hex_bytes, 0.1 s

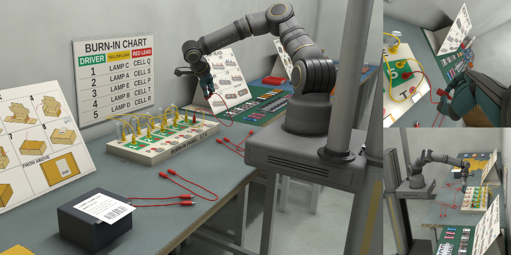R 78 346 1383, 23 97 -9, 39 -1 92, 2, tips 16 28 90, 15 48 92, 5 38 52. Base. Camera 499, 1 32 95, 100 -2 0

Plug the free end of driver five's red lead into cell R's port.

8317A37F17AE79273CFFF800800800800800800800800800800800800
